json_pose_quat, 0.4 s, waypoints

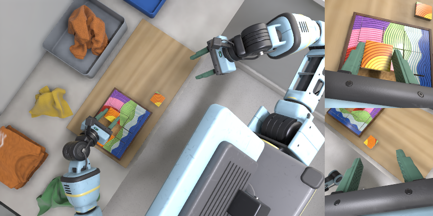R 426 -272 246, 45 54 -71, 77 -64 0, 60. L 603 51 72, 0 -75 -66, -100 0 -1, 49. Base. Camera 417 -47 993, 3 -6 -100, -82 -58 1
{"right": {"position": [0.426, -0.272, 0.246], "rotation": [0.162, -0.838, -0.391, -0.343], "gripper": 0.060}, "left": {"position": [0.603, 0.051, 0.072], "rotation": [0.287, 0.644, -0.647, 0.292], "gripper": 0.049}, "base": [0.000, 0.000, 0.000]}

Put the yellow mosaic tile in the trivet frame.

{"left": {"position": [0.619, 0.096, 0.060], "rotation": [0.287, 0.644, -0.646, 0.291], "gripper": 0.045}}
